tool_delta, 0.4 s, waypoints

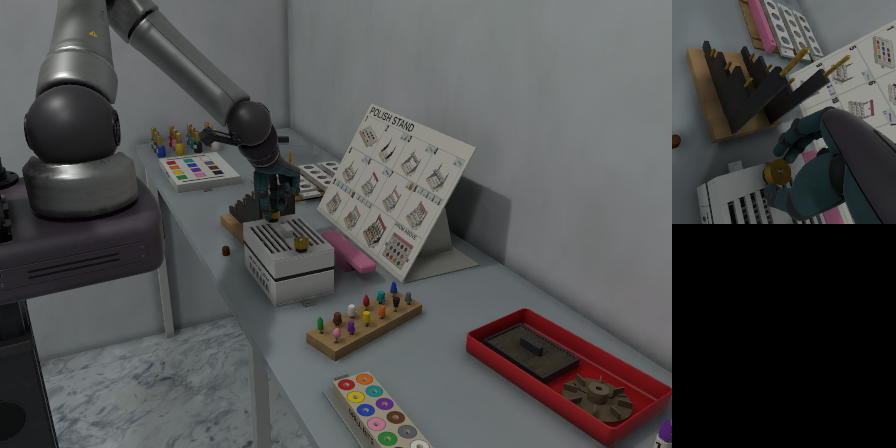R -126 474 1151, 1 100 -1, 30 1 95, 29, tips 15 25 124, 23 69 125, 6 69 125, -10 40 66, -21 40 59. Base. Camera 599, 0 40 92, 100 -1 0

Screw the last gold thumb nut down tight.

R500498500498501378501t501499500i500499500m500499500r500501499l499500499 B500500500
